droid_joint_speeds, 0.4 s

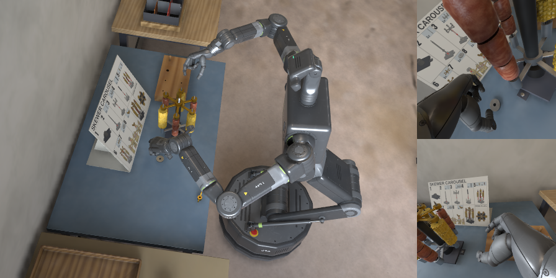R joints 91 74 -76 117 78 -43 73, 528 -216 191, 12 68 -72, 99 -17 0, 31, tips 14 15 124, 15 78 126, 7 44 74, -10 40 66, -22 39 59. L joints 75 39 -63 92 59 -65 23, 606 140 50, 0 -4 -100, -89 45 -1, 27, tips 16 -18 107, 16 -76 108, 6 -43 74, -10 -40 66, -21 -39 60. Torso joints 185. Base. Camera 463 1163 1626, -3 -58 -81, -99 -11 11

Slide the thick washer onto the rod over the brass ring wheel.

[0.00, 0.00, 0.00, 0.00, 0.00, 0.00, 0.00, 0.67, 0.000, 0.000, 0.000, 0.000, 0.000, 0.000, 0.000, 0.000, 0.000, 0.000, 0.000, 0.000, 0.000, 0.000, 0.000, -0.03, -0.02, -0.03, -0.08, 0.01, 0.05, -0.15, 0.71, 0.000, 0.000, 0.000, 0.000, 0.000, 0.000, 0.000, 0.000, 0.000, 0.000, 0.000, 0.000, 0.000, 0.000, 0.000, 0.000, 0.000, 0.000, 0.000]
